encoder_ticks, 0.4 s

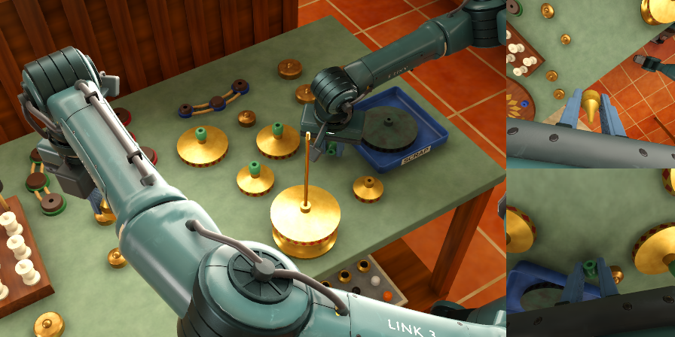R joints 65 38 -82 96 -122 93 -47, 474 -217 26, 7 -24 -97, 97 26 1, 20. L joints 113 25 -112 55 114 -93 123, 592 224 295, -1 0 -100, -99 -11 1, 27. Torso joints 378. Base. Camera 195 504 891, 35 -54 -77, -87 -49 -5
2784,2485,1111,3140,663,3111,1508,20,3338,2331,770,2677,3348,989,3449,27,378,0,0,2048

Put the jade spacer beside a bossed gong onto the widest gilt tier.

2828,2510,1174,3189,757,3155,1504,0,3339,2331,770,2677,3348,989,3449,0,378,0,0,2048
